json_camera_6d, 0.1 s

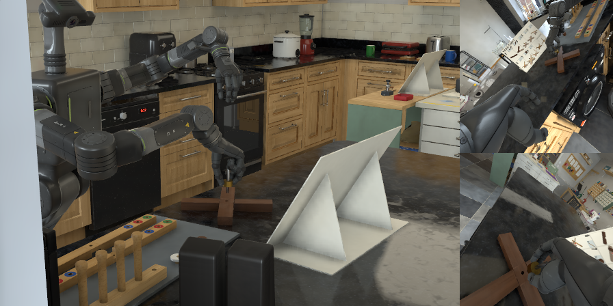R -9 77 1823, 0 96 26, 85 -14 51, 20, tips 15 31 124, 24 65 125, 7 67 125, -10 43 56, -22 42 51. L -15 -193 2210, -1 97 25, -49 -22 84, 49, tips 15 -15 124, 24 -79 125, 7 -79 126, -10 -40 66, -21 -39 59. Camera 625, 1 -97 -25
{"right": {"position": [-0.009, 0.077, 1.823], "rotation": [-0.528, -0.224, 0.819, 0.849, -0.139, 0.510], "gripper": 0.020, "thumb": [0.015, 0.031, 0.124], "index": [0.024, 0.065, 0.125], "middle": [0.007, 0.067, 0.125], "ring": [-0.010, 0.043, 0.056], "little": [-0.022, 0.042, 0.051]}, "left": {"position": [-0.015, -0.193, 2.210], "rotation": [-0.873, 0.114, -0.475, -0.488, -0.220, 0.844], "gripper": 0.049, "thumb": [0.015, -0.015, 0.124], "index": [0.024, -0.079, 0.125], "middle": [0.007, -0.079, 0.126], "ring": [-0.010, -0.040, 0.066], "little": [-0.021, -0.039, 0.059]}}

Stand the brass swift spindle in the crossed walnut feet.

{"right": {"position": [-0.008, 0.091, 1.831], "rotation": [-0.528, -0.223, 0.819, 0.849, -0.143, 0.509], "gripper": 0.005, "thumb": [0.016, 0.051, 0.117], "index": [0.022, 0.056, 0.122], "middle": [0.006, 0.056, 0.121], "ring": [-0.010, 0.044, 0.055], "little": [-0.021, 0.041, 0.052]}, "left": {"position": [-0.015, -0.194, 2.209], "rotation": [-0.873, 0.114, -0.475, -0.488, -0.220, 0.845], "gripper": 0.050, "thumb": [0.015, -0.014, 0.124], "index": [0.024, -0.079, 0.125], "middle": [0.007, -0.079, 0.125], "ring": [-0.010, -0.040, 0.066], "little": [-0.021, -0.039, 0.059]}}
